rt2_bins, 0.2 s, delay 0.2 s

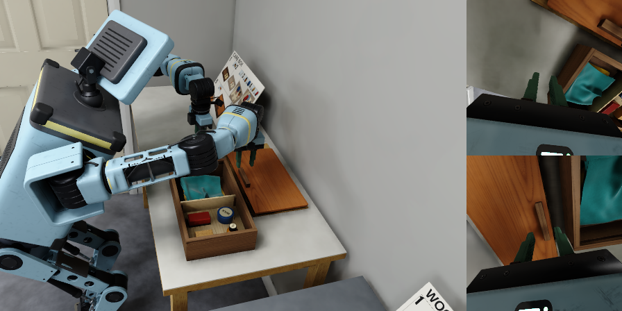R 630 -59 99, 0 1 -100, -100 1 0, 40. L 490 72 137, -1 0 -100, 16 -99 0, 22. Base. Camera 198 -1096 920, 28 77 -58, 95 -30 7

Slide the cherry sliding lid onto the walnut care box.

0 128 128 128 128 128 128 163 128 128 128 128 128 128 204 128 128 128
